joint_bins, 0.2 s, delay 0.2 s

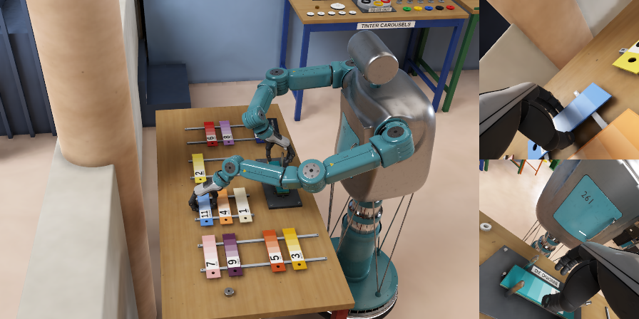R joints 92 10 -89 77 120 -97 -102, 401 -21 108, 1 0 -100, -99 17 -1, 51, tips 15 14 124, 21 79 125, 4 80 125. L joints 76 8 -69 44 40 -56 40, 705 115 16, 0 0 -100, -100 1 0, 40, tips 15 -20 124, 21 -74 125, 4 -75 125. Torso joints 296. Base. Camera 822 1532 1333, -13 -78 -61, -99 15 2

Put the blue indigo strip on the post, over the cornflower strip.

126 148 131 144 128 141 149 137 128 128 128 128 128 128 128 128 128 130 131 129 137 128 121 130 68 128 128 128 128 128 128 128 128 128 128 128 128 128
